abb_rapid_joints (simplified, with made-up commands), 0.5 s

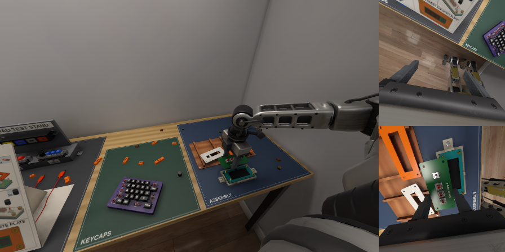R joints 100 82 -116 121 -97 75 141, 338 -354 887, 0 0 -100, -98 20 0, 53. L joints 1 115 15 129 -61 86 -139, 297 314 1081, 0 0 -100, 0 -100 0, 110. Torso joints 415. Base. Head -29 36. Camera 117 -42 1304, 71 -39 -58, -48 -88 0
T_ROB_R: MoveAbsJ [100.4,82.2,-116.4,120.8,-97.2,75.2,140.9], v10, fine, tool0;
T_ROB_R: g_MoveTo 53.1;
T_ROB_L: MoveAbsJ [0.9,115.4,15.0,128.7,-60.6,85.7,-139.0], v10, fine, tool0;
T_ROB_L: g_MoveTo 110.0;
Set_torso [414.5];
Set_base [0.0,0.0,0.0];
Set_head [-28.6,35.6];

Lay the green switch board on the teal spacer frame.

T_ROB_R: MoveAbsJ [97.2,88.5,-117.6,127.2,-102.4,74.1,142.9], v100, fine, tool0;
T_ROB_R: g_MoveTo 45.3;
T_ROB_L: MoveAbsJ [0.9,115.4,15.0,128.8,-60.6,85.7,-139.0], v10, fine, tool0;
Set_base [-0.1,0.0,0.0];
Set_head [-28.5,35.6];
